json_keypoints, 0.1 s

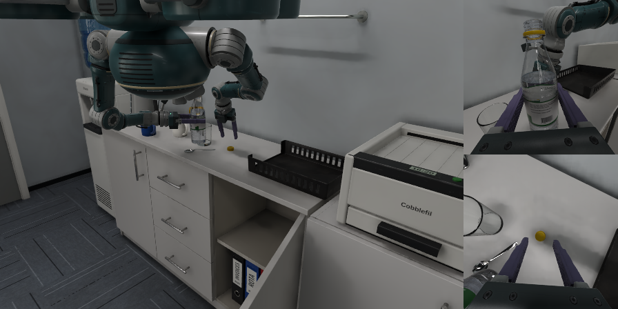R 432 -64 876, 36 -3 -93, -8 -100 0, 52. L 358 33 963, 49 -87 -7, -87 -49 0, 59. Camera -889 -497 1357, 88 28 -38, 30 -95 0
{"right": {"points": [388.5, -60.5, 988.0, 434.8, -28.3, 876.2, 429.0, -100.1, 876.3]}, "left": {"points": [299.3, 137.6, 971.5, 324.1, 14.0, 963.3, 392.6, 52.8, 963.4]}}

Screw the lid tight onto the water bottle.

{"right": {"points": [388.9, -60.5, 970.8, 435.7, -28.0, 859.3, 429.9, -99.8, 859.2]}, "left": {"points": [299.6, 138.7, 972.3, 325.2, 15.5, 964.2, 392.3, 53.6, 964.4]}}
